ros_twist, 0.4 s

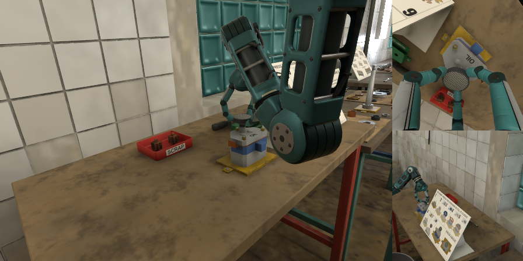R 359 -125 137, 18 -4 -98, -28 96 -9, 48, tips 0 -33 152, 23 14 151, -32 18 151. Base. Camera -118 351 346, 79 -51 -34, -56 -82 -8

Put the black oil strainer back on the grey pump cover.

twist: {linear: {x: 0.000, y: 0.000, z: 0.009}, angular: {x: 0.00, y: 0.00, z: 0.00}}
gripper: {position: 0.033}
thumb: {thumb_x: 0.000, thumb_y: 0.000, thumb_z: 0.000}
index: {index_x: 0.000, index_y: 0.000, index_z: 0.000}
middle: {middle_x: 0.000, middle_y: 0.000, middle_z: 0.000}
cmd_vel: {linear: {x: 0.000, y: 0.000}, angular: {z: 0.000}}
